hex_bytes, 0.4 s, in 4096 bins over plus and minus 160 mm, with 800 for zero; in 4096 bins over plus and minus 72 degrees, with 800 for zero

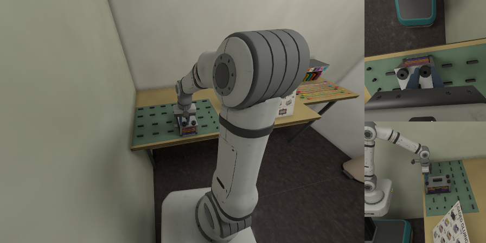R 11 502 478, 0 100 0, -99 0 -13, 27. Camera 1456, 0 72 70, 100 0 0

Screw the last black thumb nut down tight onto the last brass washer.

7FC803805800801B40DCE
